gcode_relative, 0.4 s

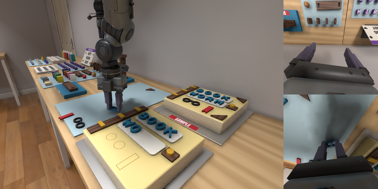R 241 -330 31, 0 0 -100, 71 -70 0, 30. L 429 405 267, 0 0 -100, 0 100 0, 94. Base. Camera 89 -811 287, 45 80 -39, 87 -50 -1

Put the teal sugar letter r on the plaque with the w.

T1 G91 G1 X-1.3 Y-35.2 Z46.9 A0.0 B0.3 C-18.9 S26.0
